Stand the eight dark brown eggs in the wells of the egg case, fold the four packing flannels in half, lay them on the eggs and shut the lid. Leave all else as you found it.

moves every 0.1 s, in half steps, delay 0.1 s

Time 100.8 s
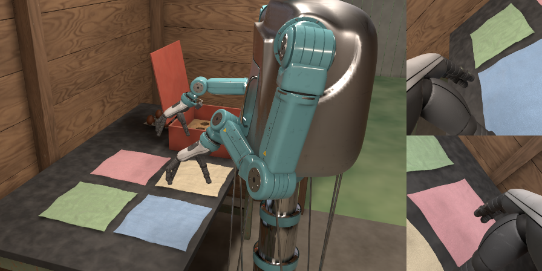C524 R473668636500600500400500503096t515488623i521606624m504606625e567610623 L493662530500600500600500497096t515512623i521394624m504394625e542623460

hold
R503498495t500506501i500494501m500494500
R509492486t500511501i500489501m500488500
R520486472t500511501i500488501m500488500
R529480457t500512500i500489500m500488500
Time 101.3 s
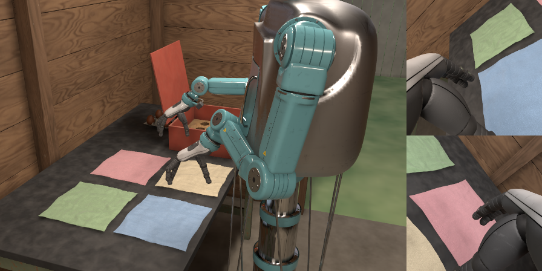C524 R474667634500600500400500503087t515496624i521597626m504598625e568610623 L493662530500600500600500497096t515512623i521394624m504394625e542623460

R536474444t500505501i500497500m500499500
R540470437t500517500i500490500m500495500
R542470435t500501500i500501500m500499500
R542470435t500511499i500493500m500494499
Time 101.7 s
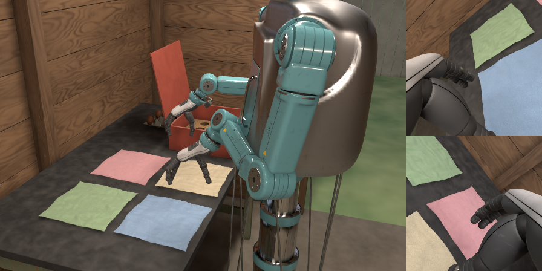C524 R482661621500600500400500504065t515509625i521587626m504591625e577611618 L493662530500600500600500497096t515512623i521394624m504394625e542623460

R542470437t500495500i500502500m500498500
R539472441t500496500
R530478453t500494500
R519486469
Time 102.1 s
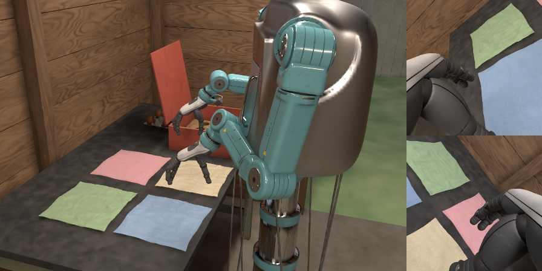C524 R491655609500600500400500504066t515507625i521588626m504588625e586611612 L493662530500600500600500497096t515512623i521394624m504394625e542623460

R510494482
R504498493
hold
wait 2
Le471494490
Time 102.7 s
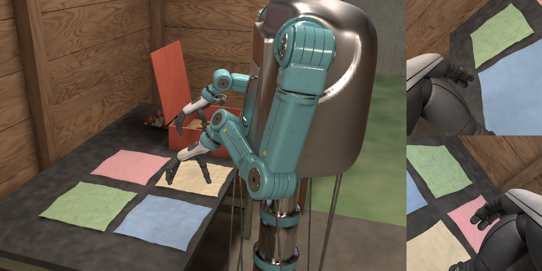C524 R493654605500600500400500504068t515505625i521588626m504588625e589611609 L493662530500600500600500497096t515512623i521394624m504394625e542623460

Le444488482
Le436482483
Le437480487
Le439478489
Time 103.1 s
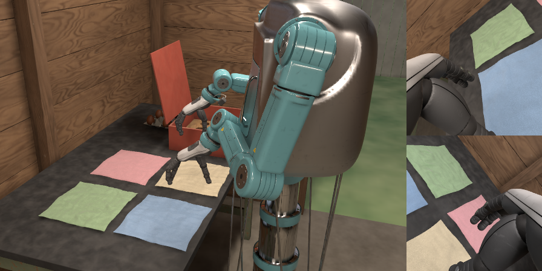C524 R493654605500600500400500503068t515505625i521588626m504588625e589611609 L493662531500600500600500497096t515512623i521394624m504394625e533620457

Le457482493
hold
hold
hold
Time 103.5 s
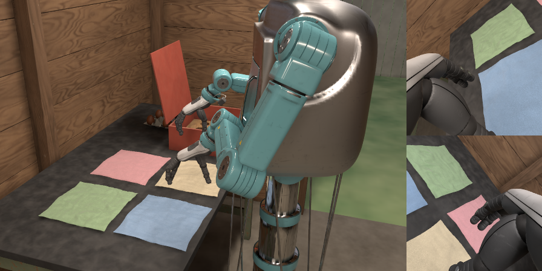C524 R493654605500600500400500503068t515505625i521588626m504588625e589611609 L493662530500600500600500497096t515512623i521394624m504394625e524617456

hold
B498498503
B494493508
B489487514
B484482521
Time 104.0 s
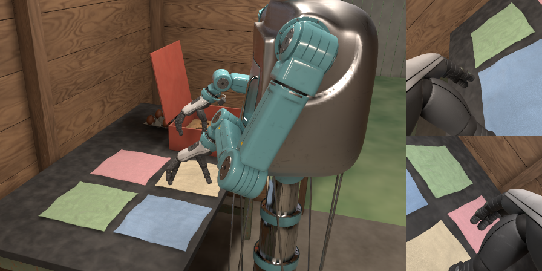C524 R493654605500600500400500502068t515505625i521588626m504588625e589611611 L493662531500600500600500498096t515512623i521394624m504394625e526617457

B480476527
B476471533
B472466538
B468462543
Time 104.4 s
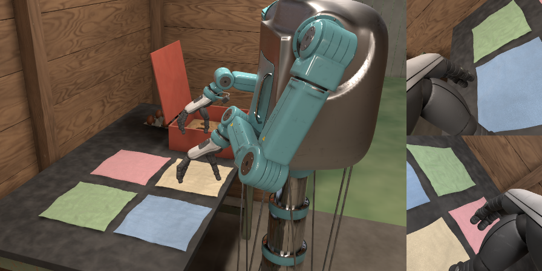C524 R495654610500600500400500494068t515505625i521588626m504588625e590611623 L502662535500600500600500506096t515512623i521394624m504394625e540617464

B465458548
B463454552
R500500502 B461451554
B460449557
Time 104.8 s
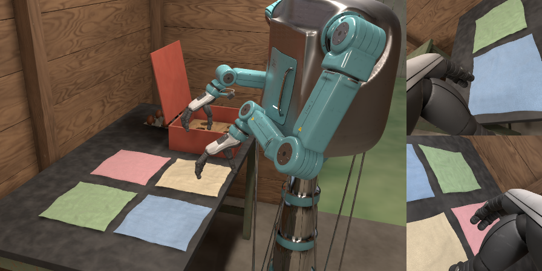C524 R499654617500600500402500480068t515505625i521588626m504588625e591611644 L516662545500600500598500520096t515512623i521394624m504394625e564617480

B459447559
B457446560
B457446561
B457446561
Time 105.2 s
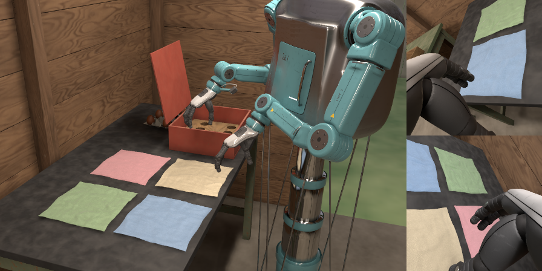C524 R500654628500600500407500462068t515505625i521588626m504588625e586611671 L531662559500600500593500538096t515512623i521394624m504394625e590617504

B458447559
B459449557
B461451555
B462453553
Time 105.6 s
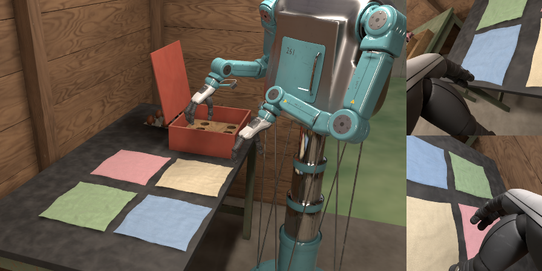C524 R500654639500600500416500446068t515505625i521588626m504588625e577611697 L543662577500600500584500554096t515512623i521394624m504394625e611617534

B465456549
B468461544
B471465540
B475470535
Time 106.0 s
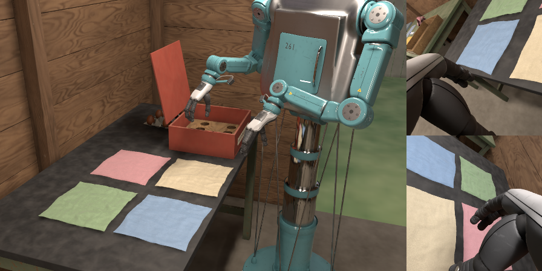C524 R499654648500600500425500433068t515505625i521588626m504588625e565611716 L550662593500600500574500567096t515512623i521394624m504394625e624617561

B479475529
B483480523
B487486517
B492491510
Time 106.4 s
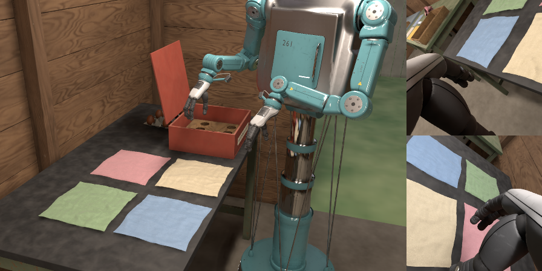C524 R497654652500600500432500427068t515505625i521588626m504588625e557611727 L554662603500600500568500573096t515512623i521394624m504394625e630617578

hold
hold
hold
hold
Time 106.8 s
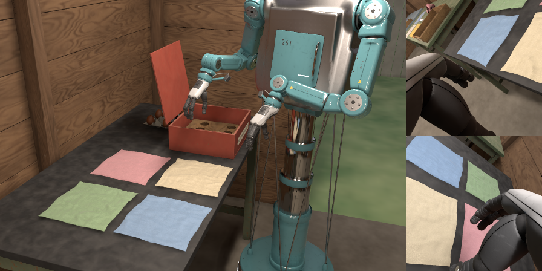C524 R497654653500600500433500425068t515505625i521588626m504588625e555611729 L554662605500600500567500575096t515512623i521394624m504394625e631617581

hold
hold
hold
hold
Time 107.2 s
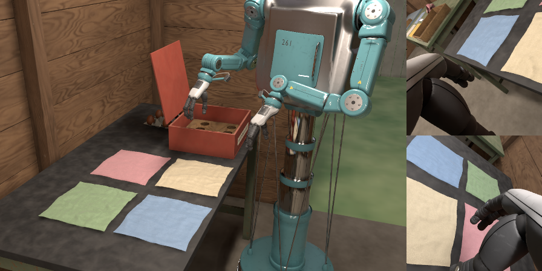C524 R497654653500600500433500425068t515505625i521588626m504588625e555611729 L554662605500600500567500575096t515512623i521394624m504394625e631617581

B498499500
B491496500
B482491499
B472486499
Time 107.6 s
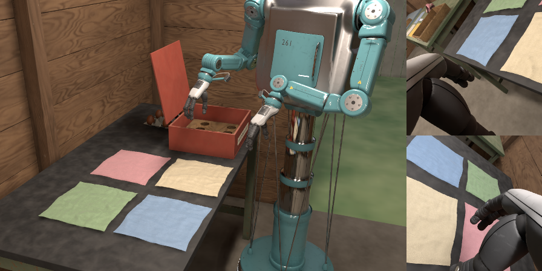C524 R497654654500600500433500425068t515505625i521588626m504588625e556611731 L554663606500600500567500575096t515512623i521394624m504394625e632617583

B464482499
B456479499
B451476499
B446474499
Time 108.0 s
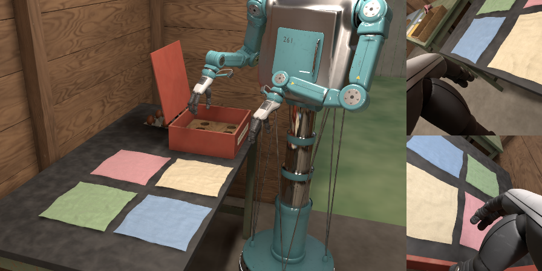C524 R502654671500600500433500426068t515505625i521588626m504588625e561611748 L559662623500600500567500574096t515512623i521394624m504394625e636617599

B443473498
B442472498
B442471498
B444472499
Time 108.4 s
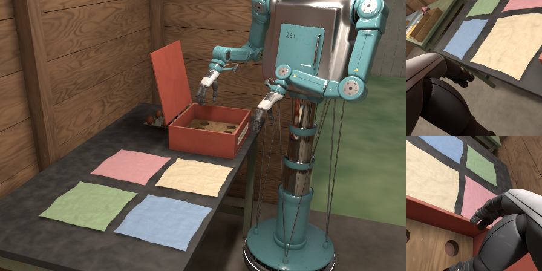C524 R510654699500600500433500426068t515505625i521588626m504588625e569611775 L567662650500600500567500574096t515512623i521394624m504394625e644617626

B447474499
B452477499
B458480499
B465483499
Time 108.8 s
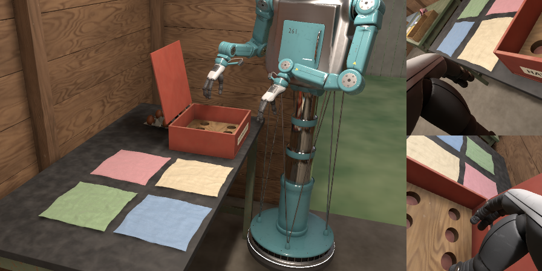C524 R517654726500600500432500426068t515505625i521588626m504588625e576611801 L574662677500600500567500574096t515512623i521394624m504394625e651617652

B473487499
B483492499
B492496500
hold
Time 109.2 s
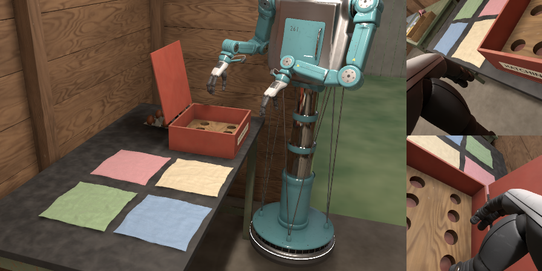C524 R521654740500600500432500426068t515505625i521588626m504588625e581611814 L578662690500600500568500574096t515512623i521394624m504394625e655617665

hold
hold
hold
R499500514
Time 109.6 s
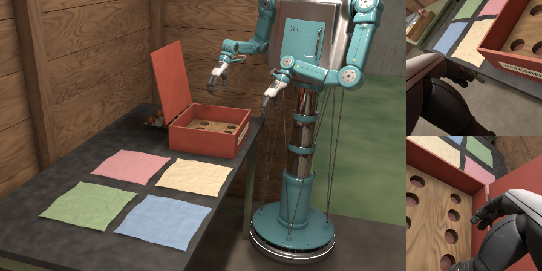C524 R521654739500600500432500426068t515505625i521588626m504588625e581611815 L578662690500600500568500574096t515512623i521394624m504394625e655617665

R494500529500502500500
R491502553
R487502573500504500500
R486502585500506500500
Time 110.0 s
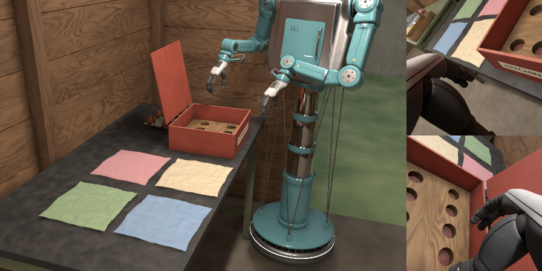C524 R520654745500600500432500427068t515505625i521588626m504588625e582608819 L578662690500600500568500574096t515512623i521394624m504394625e655617665

R486504589
R485504591500504500500
R483502590500506500500
R483502590500506500500
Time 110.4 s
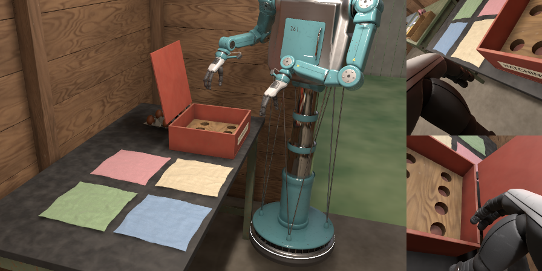C524 R517654764500600500429500429068t515505625i521588626m504588625e585597831 L578662690500600500568500574096t515512623i521394624m504394625e655617665

R482504588500506500500e517464524
R474504585500506500500e522494501
R463506580502508500500e520522484
R452508574502510500500e500528482
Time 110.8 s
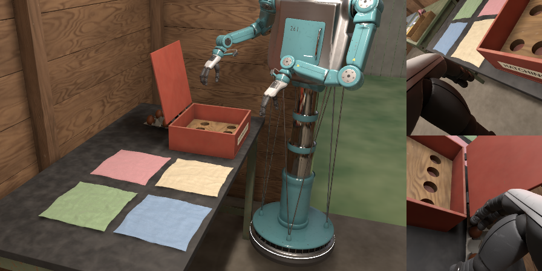C524 R513655783500600499426500433068t515505625i521588626m504588625e589589836 L578662690500600500568500574096t515512623i521394624m504394625e655617665

R443510568500512500500e477516491
R438510565500512500500
R438510565502512500500
R439508565502512500500
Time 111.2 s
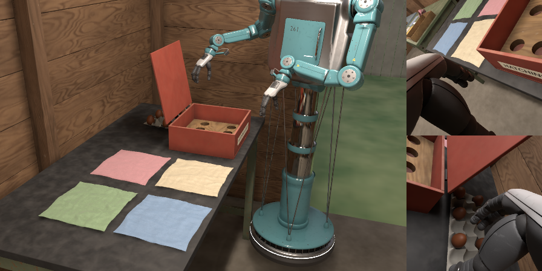C524 R501657798500600499421500439068t515505625i521588626m504588625e585593834 L578662690500600500568500574096t515512623i521394624m504394625e655617665

R443506558500512500500
R458506544500510500500
R472504529
R487502514502502500500
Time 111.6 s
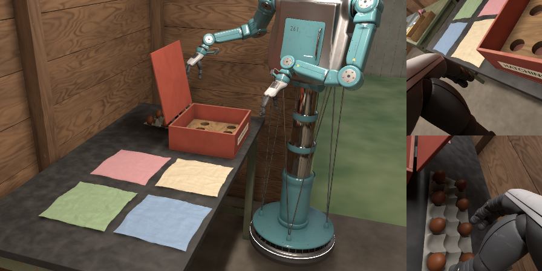C524 R489658810500600499416500445068t515505625i521588626m504588625e576592834 L578662690500600500568500574096t515512623i521394624m504394625e655617665

hold
hold
hold
hold
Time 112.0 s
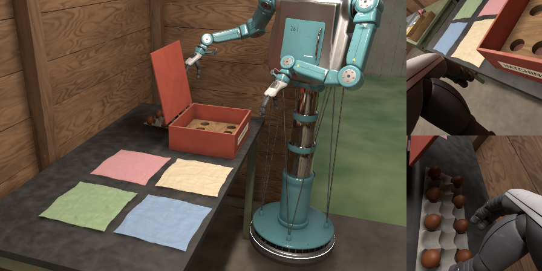C524 R487659812500600500416500446068t515505625i521588626m504588625e575592834 L578662690500600500568500574096t515512623i521394624m504394625e655617665

hold
R500500498
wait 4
L500504500
Re502506500 L500506500e500506500
L500510500e500512500
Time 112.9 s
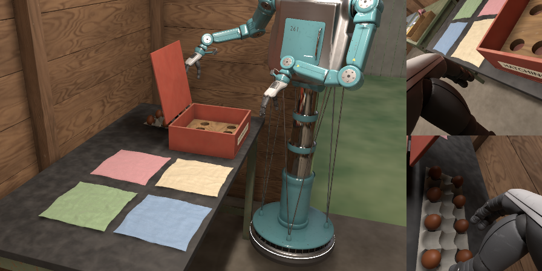C524 R487659812500600500416500446068t515505625i521588626m504588625e575592834 L578663690500600500568500574096t515512623i521394624m504394625e655617665

Re503510505 L500514500e500516500
Re503510505 L500516500e500518500
Re503510507 L500520500e498520500
R500498500e503512507 L500522500e498524498
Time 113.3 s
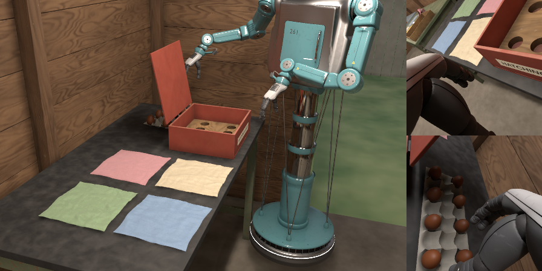C524 R487659812500600500416500446068t515505625i521588626m504588625e575594834 L578666690500600500568500574096t515512623i521394624m504394625e655620665

Re503514507 L500526500e498528500
Re503516507 L500528500e500530500
Re503518507 L500532500e500532500
Re503520507 L500534500e498536498
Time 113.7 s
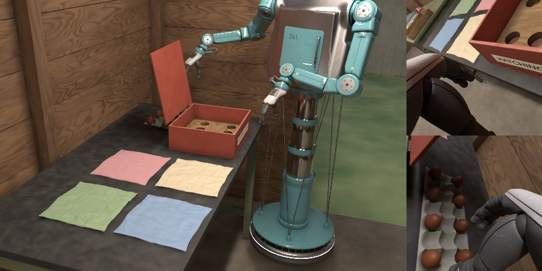C524 R488659812500600500416500446068t515505625i521588626m504588625e576597836 L578672690500600500568500574096t515512623i521394624m504394625e655626665

Re503522507 L500536500e498538498
Re503522507 L500538500e498540498
Re503522507 L500540500e498542500
Re503522507 L500542500e500544500
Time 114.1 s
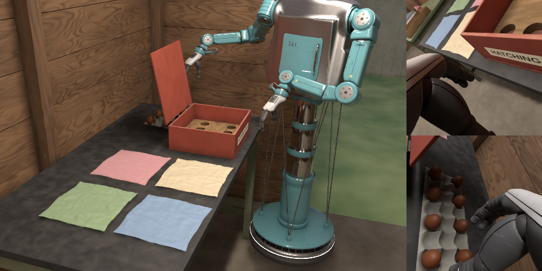C524 R487658812500600500416500446068t515505625i521588626m504588625e576602837 L578680690500600500568500574096t515512623i521394624m504394625e654634665

Re501524506 L500542500e500544500
Re501524504 L500544500e498544498
Re501524504 L500546500e498544498
Re501524504 L500548500e500544500
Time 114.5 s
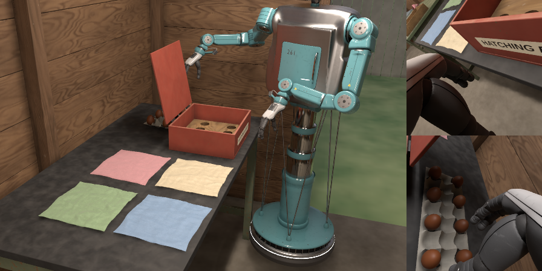C524 R488658812500600500416500446068t515505625i521588626m504588625e577607839 L578690690500600500568500574096t515512623i521394624m504394625e654643665

Re499524504 L502550500502500498500e500544500
Re500524502 L502552500e500544500
Re500524502 L502548500502500498500e498544500
Re500524502 L502546502502500498500e498544500
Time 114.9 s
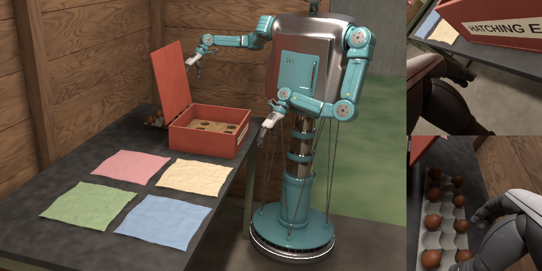C524 R487658812500600500416500446068t515505625i521588626m504588625e577613839 L578701690501600501568499574096t515512623i521394624m504394625e654653665

Re498526500 L502546502502500498500e498544500
Re498526500 L502548502502500498500e498544500
Re498524500 L502548502503500496500e498544500
Re498524500 L502546500e498544500
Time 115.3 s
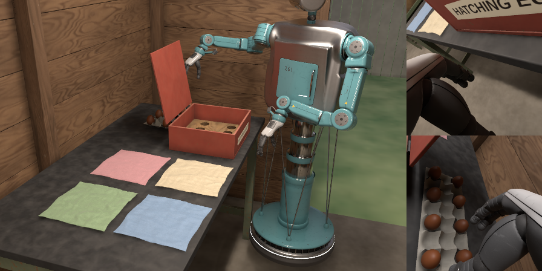C524 R487658812500600500416500446068t515505625i521588626m504588625e576618839 L579711691502600503567496574096t515512623i521394624m504394625e654662664

Re498524500 L502546502502500498500e498544498
Re496524499 L502546502502500498500e498544498
Re496524497 L502544502502500498500e496544497
R500502500e496526497 L502542500502500498500e496544497
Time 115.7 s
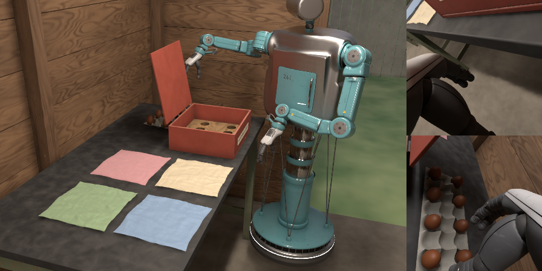C524 R487658812500600500416500446068t515505625i521588626m504588625e575623839 L579721691504600505567494574096t515512623i521394624m504394625e654672664

Re495526497 L502538500502500498500e496544497
Re495522497 L502536500502500498500e496540497
Re496518497 L502532502500500498500e496534499
Re496514497 L502530502500500498500e498528500
